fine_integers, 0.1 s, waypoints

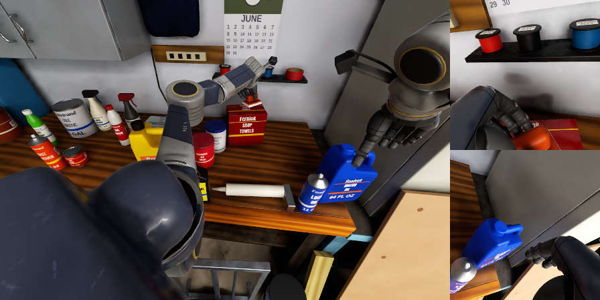R 502 96 1329, 0 0 -100, 100 0 0, 96, tips 15 -12 123, 21 106 124, 4 106 125, -13 107 122, -28 104 102. L 688 615 1228, 47 1 -88, -21 -97 -12, 19, tips 15 -27 124, 21 -62 125, 4 -60 125, -12 -58 122, -28 -58 109. Camera 88 69 1567, 47 60 -65, 79 -62 0
50190,9630,132867,-22192,-22219,50,9600,1492,-1201,12307,2112,10563,12425,393,10631,12533,-1256,10666,12163,-2816,10434,10224,68759,61518,122775,-29643,3562,-7303,1926,1495,-2676,12418,2055,-6188,12500,367,-6018,12503,-1233,-5790,12208,-2794,-5780,10948

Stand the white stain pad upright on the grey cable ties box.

50164,9654,132876,-22192,-22222,25,9600,1492,-1200,12307,2112,10562,12425,393,10631,12533,-1256,10666,12164,-2816,10434,10224,67341,63797,122481,-29553,2436,-7230,495,1353,-4192,12016,2017,-5405,12227,411,-5662,12293,-1190,-5468,12097,-2779,-5790,10947
